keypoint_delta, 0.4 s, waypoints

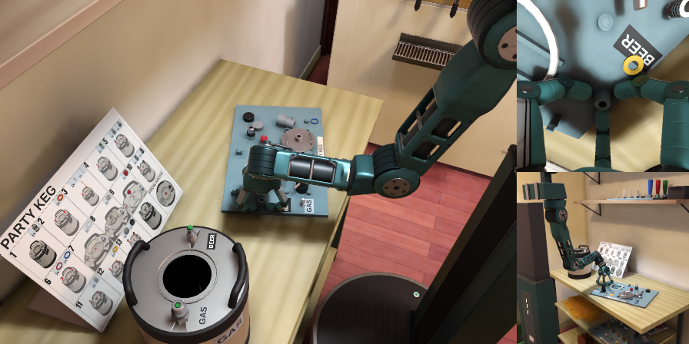R 11 893 713, 0 100 0, 6 0 -100, 31, tips 0 -24 136, 21 12 137, -21 12 136. Base. Camera 1705, 0 73 68, 100 0 0

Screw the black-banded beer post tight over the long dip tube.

R490470520501500496499500504t500501500i500500500m501500500 B500500500
